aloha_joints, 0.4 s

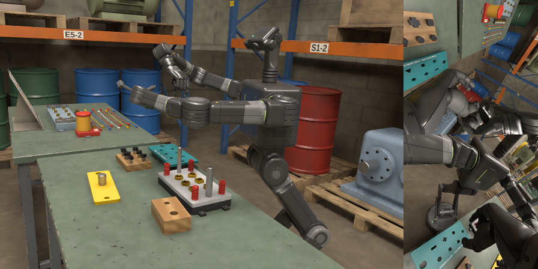R joints 101 55 -72 93 -41 115 101, 345 -265 336, 0 0 -100, -74 67 0, 27, tips 15 17 124, 16 76 126, 6 43 74, -10 40 66, -21 39 60. L joints 90 5 -86 59 -22 53 -101, 482 -213 351, -48 -81 34, -23 49 84, 35, tips 15 -22 124, 24 -72 125, 7 -72 125, -10 -40 66, -22 -39 59. Torso joints 334. Base. Camera 531 1344 589, -18 -95 -27, -98 17 5
[1.574, 0.088, -1.499, 1.027, -0.389, 0.933, -1.767, 0.37, 0.015, -0.022, 0.124, 0.024, -0.072, 0.125, 0.007, -0.072, 0.125, -0.010, -0.040, 0.066, -0.022, -0.039, 0.059, 1.764, 0.969, -1.254, 1.624, -0.716, 2.011, 1.756, 0.29, 0.015, 0.017, 0.124, 0.016, 0.076, 0.126, 0.006, 0.043, 0.074, -0.010, 0.040, 0.066, -0.021, 0.039, 0.060, 0.334, 0.000, 0.000, 0.000]

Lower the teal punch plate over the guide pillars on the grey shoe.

[1.638, -0.062, -1.469, 0.910, -0.798, 1.174, -1.787, 0.37, 0.015, -0.022, 0.124, 0.024, -0.072, 0.126, 0.006, -0.071, 0.125, -0.010, -0.040, 0.066, -0.021, -0.039, 0.059, 1.764, 0.967, -1.255, 1.624, -0.716, 2.010, 1.758, 0.29, 0.015, 0.017, 0.124, 0.016, 0.076, 0.126, 0.006, 0.044, 0.074, -0.010, 0.040, 0.066, -0.021, 0.039, 0.059, 0.335, 0.000, 0.000, 0.000]
